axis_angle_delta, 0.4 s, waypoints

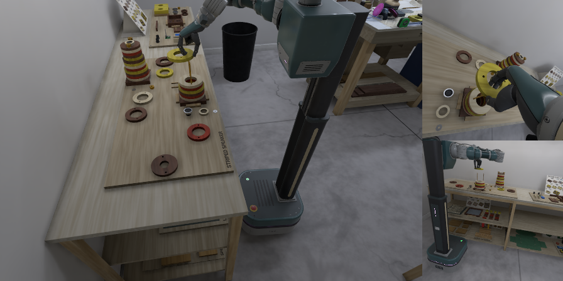R 454 -155 1139, 2 0 -100, 96 -29 1, 23, tips 15 29 123, 24 67 125, 6 67 125, -10 43 56, -22 42 51. Base. Camera 416 816 1584, -3 -70 -71, -100 6 -1

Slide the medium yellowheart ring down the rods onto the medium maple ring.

position: -3.4 -3.8 -1.8; rotation: 0.13 0.78 0.61 0.6; gripper: 0.8; thumb: 0.3 2.4 -0.9; index: -0.1 -1.3 -0.4; middle: -0.1 -1.2 -0.5; ring: -0.1 0.0 0.0; little: 0.1 -0.1 0.1
base: 0.0 0.0 0.0
